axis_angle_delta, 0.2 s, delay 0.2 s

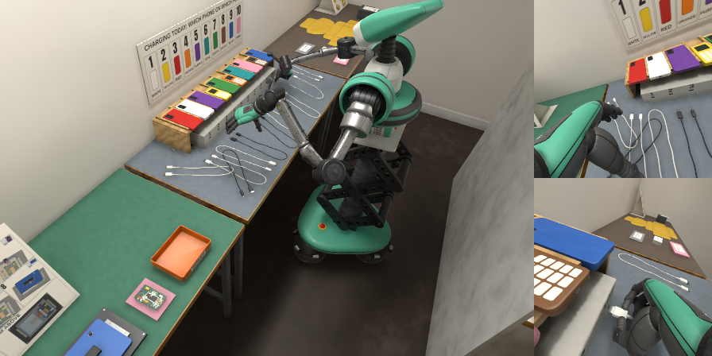R 615 -247 33, 38 -2 -93, -1 -100 2, 4, tips 18 33 106, 19 59 109, 6 45 63, -10 43 56, -22 42 51. L 436 428 203, 7 -16 -98, -91 -42 0, 96, tips 15 12 123, 21 -106 124, 4 -106 125, -13 -107 122, -28 -104 102. Base. Camera -85 1346 1014, 28 -64 -72, -88 -46 6

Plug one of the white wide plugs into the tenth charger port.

right position: 0.7 0.0 -0.2; rotation: 0.00 -1.00 -0.08 0.1; gripper: 0.0; thumb: 0.0 0.7 -0.4; index: 0.1 -0.9 -0.5; middle: 0.0 0.0 0.0; ring: 0.0 0.0 0.0; little: 0.0 0.0 0.0
left position: 0.0 0.0 0.0
base: 0.0 0.0 0.0
